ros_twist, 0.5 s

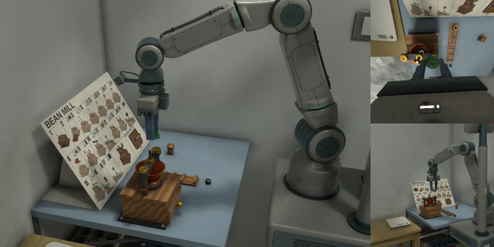R 511 144 229, 1 0 -100, 7 -100 0, 35. Camera 169 1090 767, 23 -86 -46, -97 -26 1

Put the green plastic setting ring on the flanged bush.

twist: {linear: {x: -0.017, y: 0.080, z: -0.017}, angular: {x: -0.01, y: 0.01, z: 0.12}}
gripper: {position: 0.000}
